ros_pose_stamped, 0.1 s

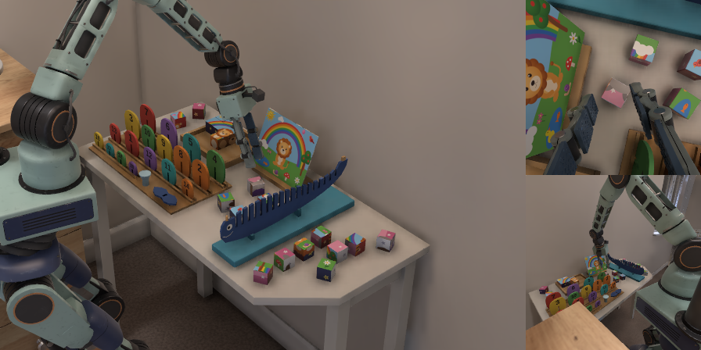R 557 33 108, 16 -32 -93, -76 -65 9, 44. Base. Camera -292 -1671 1312, 38 74 -55, 89 -45 1
pose: {position: {x: 0.5571, y: 0.0334, z: 0.1082}, orientation: {x: 0.896, y: -0.404, z: 0.142, w: 0.114}}
gripper: {position: 0.0441}
base: {forward: 0.0000, left: 0.0000, turn_left: 0.000}

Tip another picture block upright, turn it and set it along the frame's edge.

pose: {position: {x: 0.5579, y: 0.0413, z: 0.1049}, orientation: {x: 0.796, y: -0.539, z: 0.204, w: 0.185}}
base: {forward: -0.0001, left: 0.0000, turn_left: 0.000}
